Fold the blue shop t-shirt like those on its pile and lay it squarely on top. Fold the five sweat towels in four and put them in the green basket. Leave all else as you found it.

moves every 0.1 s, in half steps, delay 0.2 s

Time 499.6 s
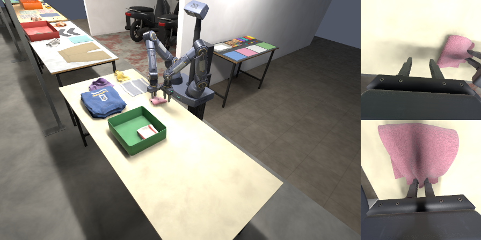C540 R457756631500600500424500435017e446635676 L488735595500600500436500577046e543621598

R499510502502500501500
hold
R499512502500500503490
hold
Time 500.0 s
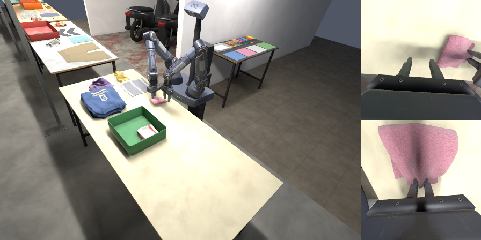C540 R457756631501600500423501436015e446635677 L489735595500600500436500577046e543621598

R497510503502500501496
R497512503502502501494
hold
hold
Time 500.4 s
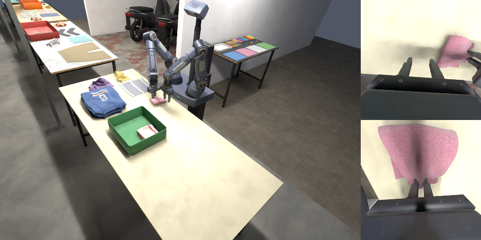C540 R457756631501600500424500435012e446635676 L489735595500600500436500577046e543621598

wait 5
R499508502
R499504502
R500498503
R502490501
R503482500
